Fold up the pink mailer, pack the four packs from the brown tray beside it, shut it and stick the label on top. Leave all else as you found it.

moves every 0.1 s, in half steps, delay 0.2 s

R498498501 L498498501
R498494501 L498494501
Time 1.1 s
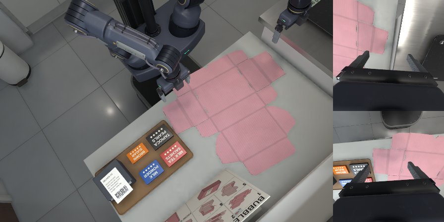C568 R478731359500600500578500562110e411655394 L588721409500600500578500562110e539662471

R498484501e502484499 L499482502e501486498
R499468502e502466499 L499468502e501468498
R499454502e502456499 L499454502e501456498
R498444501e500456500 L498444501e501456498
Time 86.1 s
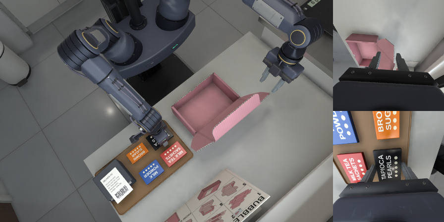C568 R457762320499600500438500578070e417647355 L561713349476595481561500421044e528656423

hold
R499490502
R499454502
R503416503500502500500
R510396509500520500500
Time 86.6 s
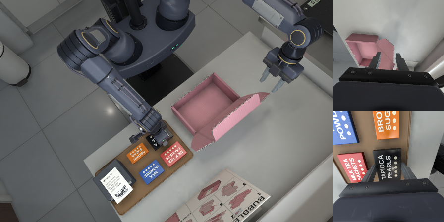C568 R457761320499600500438500579069e416647356 L561713349476595481561500421044e528656423

R516406515500540500500
R525434522500556500500
R528462525500564500500
R535478529500570500500
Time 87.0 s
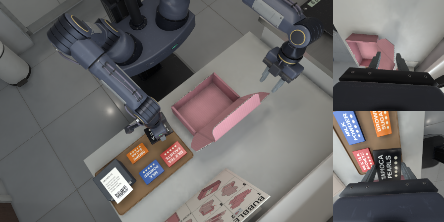C568 R460743322500600500453500588069e412639364 L561713349476595481561500421044e528656423

R537486529498570499500
R552488538498570499500
R564490545500568500500
R581492552500562500500
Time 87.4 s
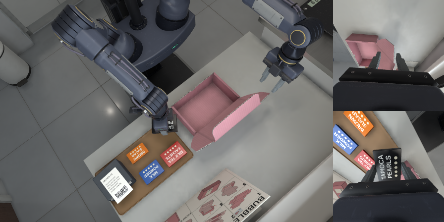C568 R467738327500600499500501600069e416636368 L561713349476595481561500421044e528656423

R588494557500554500500
R595496561501548498500e571508529
R594496558501544498500e572512531
R594496558498542499500e571514529
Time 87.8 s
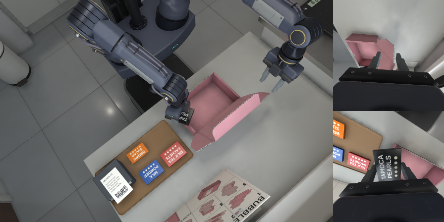C568 R484737338499600500541500591069e427636373 L561713349476595481561500421044e528656423

R592496558498540499500e569518528
R588508557500538500500
R583526551501536498500
R564556539501528498500
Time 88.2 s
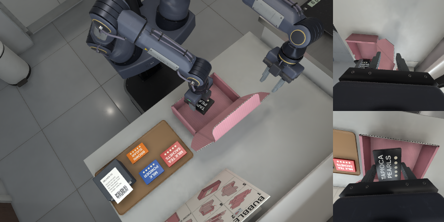C568 R503737349499600499566501575069e441638379 L561713349476595481561500421044e528657423

R540582526501516498500
R517592513
R506588508499502498500
R499562502
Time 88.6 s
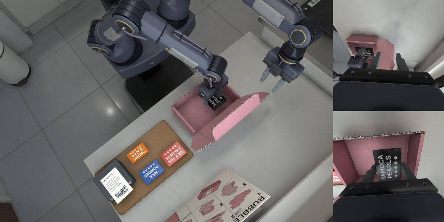C568 R515750357499600500578500563069e454646383 L561713349476595481561500421044e528657423

R498540501500500500500
R498518499
R498508501500500500517
L498498501
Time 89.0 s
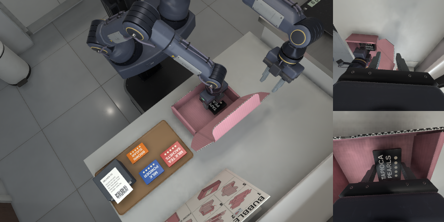C568 R516762357499600500578500562069e461652381 L561713349476595481561500421044e528657423

R498500501
hold
hold
hold
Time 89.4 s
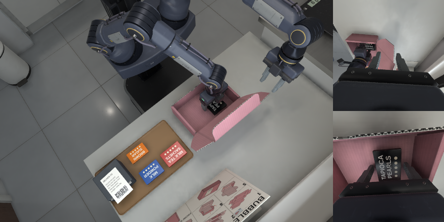C568 R516763357500600500578500562086e461653381 L561713349476595481561500421044e528657423

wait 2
R498452501
R496408499500500500495
R486388490500494500500
R471400479500484500500
R448428458500470500500
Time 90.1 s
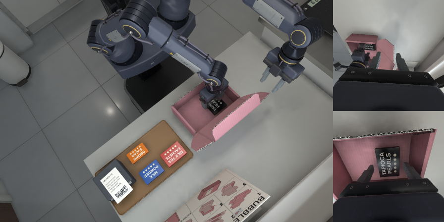C568 R516754357500600500578500562086e457648382 L562713349476595481561500421044e528657423

R425456441500460500500
R410482430501454502500
R408494428500450500500
R410500428500450500500
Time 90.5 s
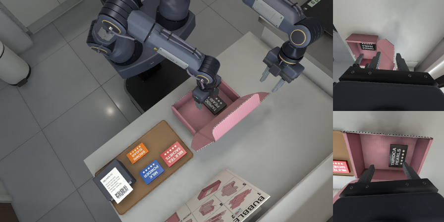C568 R506739349500600500565500576081e445641379 L561713349476595481561500421044e528657423

R412500431500450500500
R412498431499450502500
R411498426499448502500
R422500425500442500500
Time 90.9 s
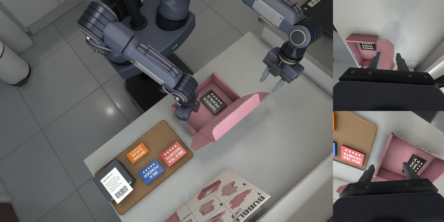C568 R488738334500600500535500594081e431639371 L561713349476595481561500421044e528657423

R435504421500436500500
R462504422500430500500
R484508425499426502500
R505516433500426500500
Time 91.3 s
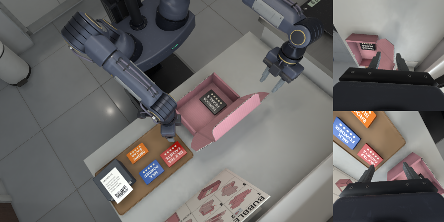C568 R472738319500600500495500600081e421641364 L561713349476595481561500421044e528657423

R512526437500430500500
R510542459500452500500
R505552483498478499500
R503538497498494499500
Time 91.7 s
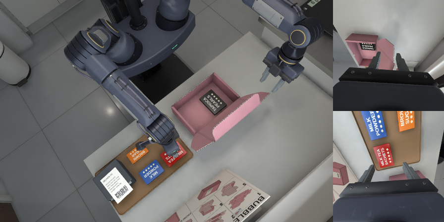C568 R471742304500600500446499584081e421650354 L561713349476595481561500421044e528657423

hold
R499500502
hold
hold
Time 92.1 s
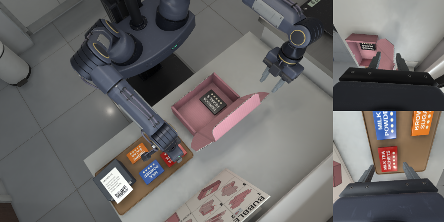C568 R472749301500600500438500578081e423654351 L561713349476595481561500421044e528657423

hold
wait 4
R499528502
R500558500
R500566500
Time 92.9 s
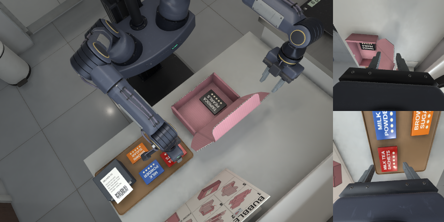C568 R472749301500600500438500579081e423654351 L561713349476595481561500421044e528657423

R500550500500500500495
R499528504
R499510504
hold
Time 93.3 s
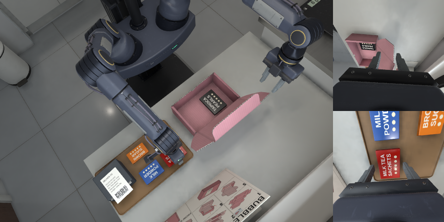C568 R472761301499600500438500579081e426659347 L561713349476595481561500421044e528657423

R499500502498500499495
R500500500498500499495
R499498502500500500495
R499498502500500500495
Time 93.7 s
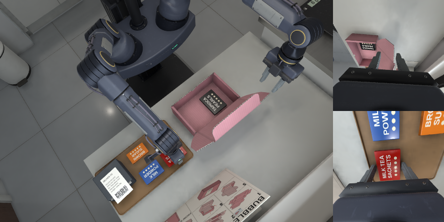C568 R472762301500600500438500579074e426660347 L561713349476595481561500421044e528657423

R499498502500500500495
R499498502500500500495
R499498502500500500495
hold
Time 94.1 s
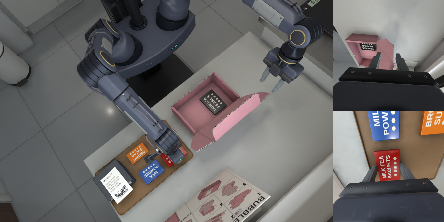C568 R472762301500600500438500579065e426660347 L561713349476595481561500421044e528657423

R499490502501500498495
R499456502
R499418504500504500504
R498400514500518500500
R496406528500534500500
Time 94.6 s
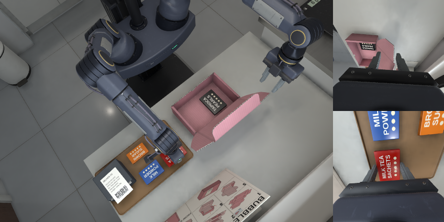C568 R472759301500600500438500579063e425658348 L561713349476595481561500421044e528657423

R492434541500552500500
R492460548499562502500
R495478553500568500500
R499486554500566500500
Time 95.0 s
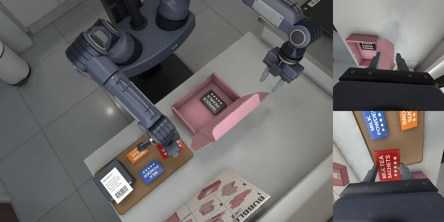C568 R472742306500600500457501590063e421648356 L561713349476595481561500421044e528657423

R509488557500568500500
R520490562502570501500
R537492565500566500500
R555492568500566500500
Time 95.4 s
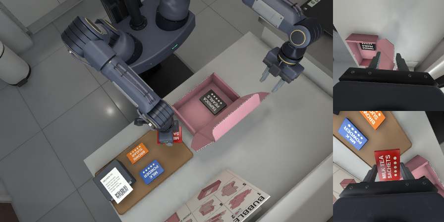C568 R472738317500600499504501600063e421641364 L561713349476595481561500421044e528657423

R569492570500564500500
R576496568500560500500e560498536
R577510566500556500500
R572528562501550498500
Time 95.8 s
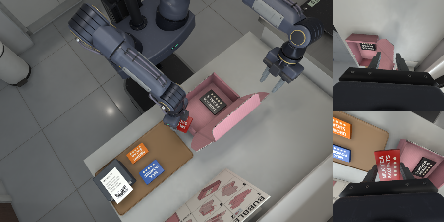C568 R482737330500600500549500587063e428638371 L561713349476595481561500421044e528657423

R553558547501536498500
R533582528501522498500
R515592513500510500500
R504584507
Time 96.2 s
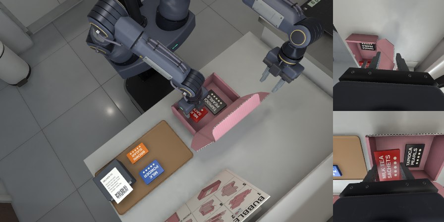C568 R497743342500600500575500566063e441640376 L561713349476595481561500421044e528657423

R499562504
R499538502
R499518502
R498508501500500500518
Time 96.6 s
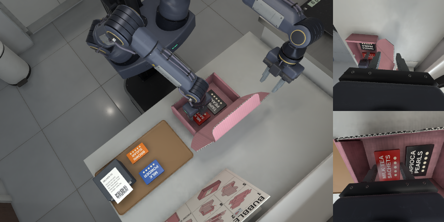C568 R499760344499600500578500562063e450647373 L561713349476595481561500421044e528657423

hold
R498500499
hold
R499500502
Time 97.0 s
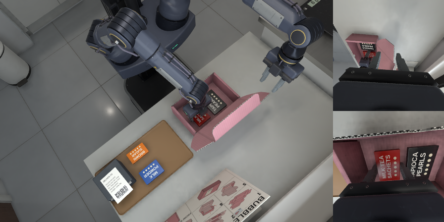C568 R499762344500600500578500562063e451649373 L561713349476595481561500421044e528657423

hold
hold
hold
R498456501
R496412499
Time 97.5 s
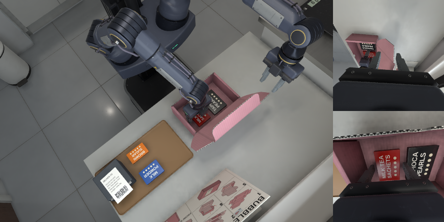C568 R499763344500600500578500562081e451649373 L561713349476595481561500421044e528657423

R490388493498492499500
R477402485500480500495
R456426464500462500500
R434454446500446500500
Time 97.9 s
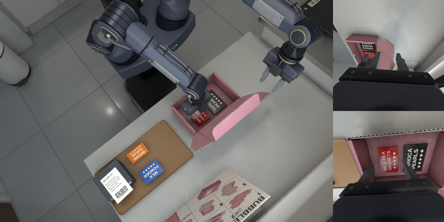C568 R498749343500600500577500564081e444643376 L561713349476595481561500421044e528657423

R422478438502436501500
R417492434502430501500
R417500432500430500500
R422500432500432500500
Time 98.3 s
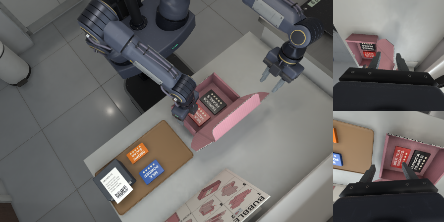C568 R487738334500600500552500586076e431638372 L561713349476595481561500421044e528657423

R424500426499432502500
R428502419499434502500
R437504415498440499500
R443504411500446500500
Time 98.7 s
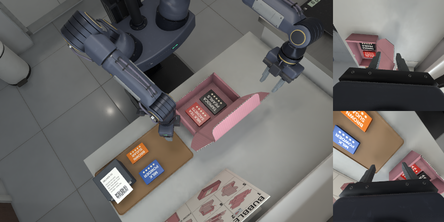C568 R471738319500600500505500600076e420640365 L561713349476595481561500421044e528657423

R446504407500448500500
R449508408500450500500
R451516409498450499500
R455526416498454499500
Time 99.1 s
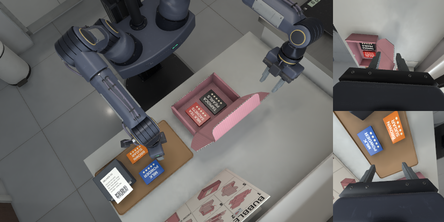C568 R459739301500600500466500594076e415646356 L561713349476595481561500421044e528657423

R470542444498470499500
R486550475500486500500
R497534497
hold
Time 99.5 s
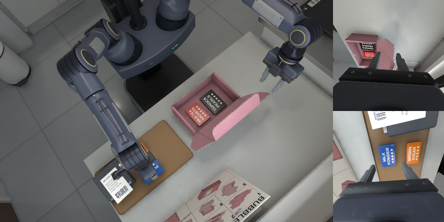C568 R450745284500600500440500580076e413656347 L561713349476595481561500421044e528657423

R501498502498500499500
R501498502
hold
hold
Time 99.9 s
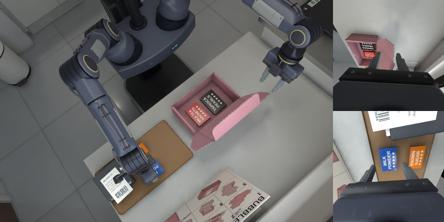C568 R449749283500600500438500579076e413658345 L561713349476595481561500421044e528657423

R499530502
R499558502
R499566502
R499548502500502500495
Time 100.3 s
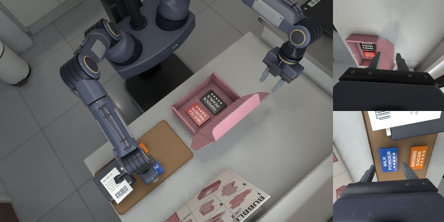C568 R450753283500600500438500579076e413659345 L561713349476595481561500421044e528657423

R499526502
R499512502
hold
R501498502498500499495
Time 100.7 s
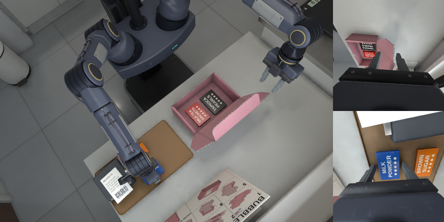C568 R450762283500600500439500579076e415664342 L561713349476595481561500421044e528657423

hold
R499496502500500500495
hold
R499500502500500500495
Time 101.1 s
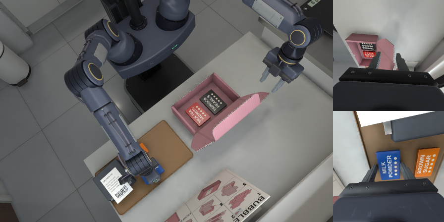C568 R450762283500600500439500579062e415664342 L561713349476595481561500421044e528657423

hold
R501498502500500500495
hold
R501498502500500500495
